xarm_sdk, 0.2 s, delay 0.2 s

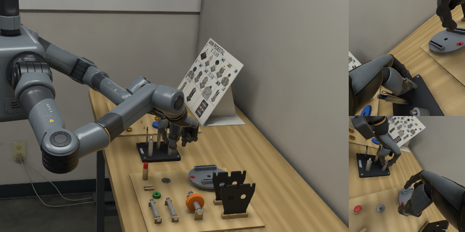R 498 -354 994, -1 0 -100, 89 47 -1, 32, tips 17 13 123, 26 79 125, 6 44 75, -13 40 67. L 551 -181 929, 4 -4 -100, -98 22 -4, 7, tips 16 -33 123, 24 -55 125, 6 -57 124, -14 -43 57. Base. Camera -206 -1661 1723, 42 82 -39, 90 -43 6
right.set_servo_cartesian([498.2, -354.1, 993.7, -179.7, -0.4, 117.7])
right.set_gripper_position(280)
right.move_thumb(16.8, 13.3, 123.5)
right.move_index(26.4, 78.9, 125.0)
right.move_middle(5.6, 43.9, 75.1)
right.move_ring(-13.1, 40.1, 66.7)
left.set_servo_cartesian([550.8, -181.4, 928.5, -177.4, -2.0, -102.6])
left.set_gripper_position(61)
left.move_thumb(16.3, -33.0, 123.2)
left.move_index(24.2, -55.5, 125.4)
left.move_middle(5.6, -57.2, 124.4)
left.move_ring(-13.5, -42.7, 56.6)
base.move(0.0, 0.0, 0.0)

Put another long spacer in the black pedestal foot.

right.set_servo_cartesian([498.2, -354.0, 993.8, -179.7, -0.4, 117.7])
right.move_thumb(17.2, 12.8, 123.7)
right.move_index(26.7, 79.1, 125.0)
right.move_middle(5.6, 43.9, 75.4)
left.set_servo_cartesian([550.8, -179.8, 960.6, -177.4, -2.0, -102.6])
left.set_gripper_position(124)
left.move_thumb(16.2, -27.9, 123.2)
left.move_index(24.9, -61.2, 125.2)
left.move_middle(5.6, -62.6, 124.1)
left.move_ring(-13.3, -42.2, 57.1)
